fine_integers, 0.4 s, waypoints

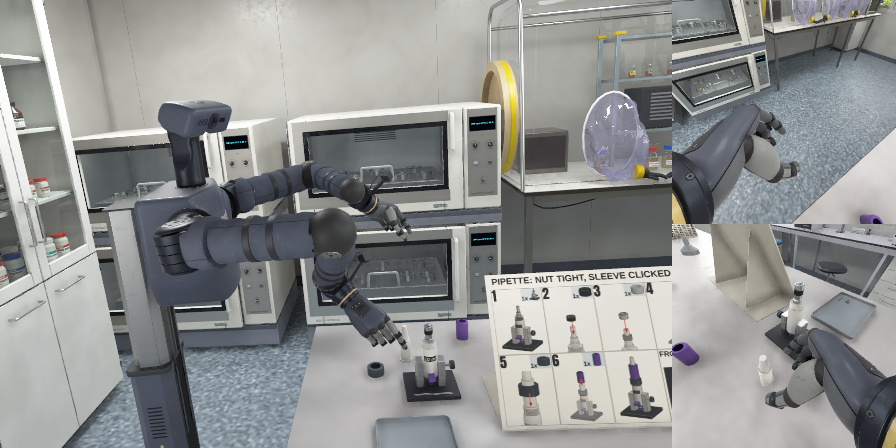R 512 -138 971, 50 20 -84, 37 -93 0, 48, tips 15 3 125, 15 90 126, 7 43 74, -10 40 66, -22 39 60. L 611 168 1142, 53 -22 -82, -38 -92 0, 32, tips 15 -14 125, 15 -79 126, 6 -44 74, -9 -41 66, -21 -39 59. Base. Camera 358 -1232 1554, 3 97 -25, 100 -6 -8
51163,-13835,97069,-28611,-5528,-8397,4823,1493,335,12500,1532,8986,12550,652,4328,7389,-971,4045,6626,-2163,3938,5953,61083,16844,114231,28327,-5643,8956,3219,1500,-1423,12451,1534,-7928,12588,637,-4357,7396,-948,-4057,6622,-2150,-3942,5911,0,0,0

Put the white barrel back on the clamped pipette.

53840,-12824,94855,-28590,-5537,-8419,2850,1500,1661,12455,1533,7488,12556,653,4329,7400,-971,4046,6632,-2150,3939,5964,61056,16843,114248,28321,-5646,8960,3237,1543,-1416,12478,1536,-7946,12590,636,-4358,7407,-949,-4059,6636,-2131,-3965,5847,6,0,-3
